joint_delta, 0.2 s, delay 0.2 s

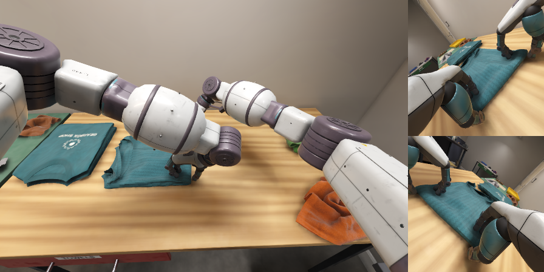R joints 102 16 -77 59 113 -73 -74, 820 77 850, -2 10 -100, -31 95 10, 46, tips 22 25 153, 30 91 154, 6 91 154. L joints 127 19 -119 114 76 -104 167, 609 66 851, 4 10 -99, -31 -95 -10, 46, tips 21 -25 153, 30 -91 155, 6 -91 154. Torso joints 416. Base. Head 0 41. Camera 227 0 1376, 75 0 -66, 0 -100 0

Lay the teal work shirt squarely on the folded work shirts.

R496498500496498501497501t500500500i500500500m500500500 L496499498498496502501499t500500500i500500500m500500500 B500500500 E499500
